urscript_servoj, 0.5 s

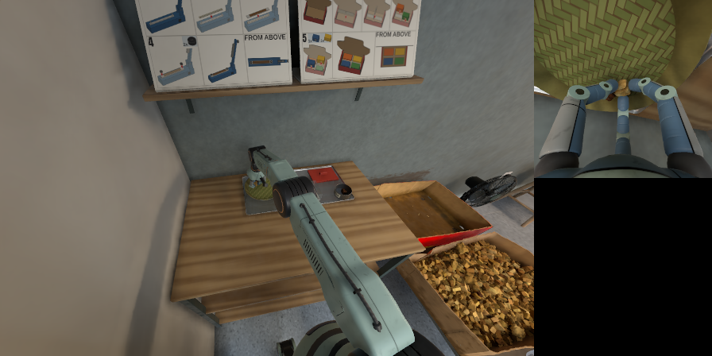R joints -10 76 30 -1 54 -72, 753 144 28, 26 6 -97, 12 99 9, 19, tips 0 -17 147, 15 9 147, -15 9 147. Torso joints 311. Base. Camera 50 196 747, 71 -12 -70, -17 -99 0
servoj([-0.1828, 1.3311, 0.5199, -0.0090, 0.9389, -1.2560])
rq_move(221)
set_thumb([0.000, -0.017, 0.147])
set_index([0.015, 0.009, 0.147])
set_middle([-0.015, 0.009, 0.147])
set_torso([0.311])
set_base([0.000, 0.000, 0.0000])

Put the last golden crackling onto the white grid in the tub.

servoj([-0.1798, 1.3098, 0.5652, -0.0078, 0.9151, -1.2594])
rq_move(251)
set_thumb([0.000, -0.015, 0.145])
set_index([0.012, 0.007, 0.145])
set_middle([-0.011, 0.006, 0.145])
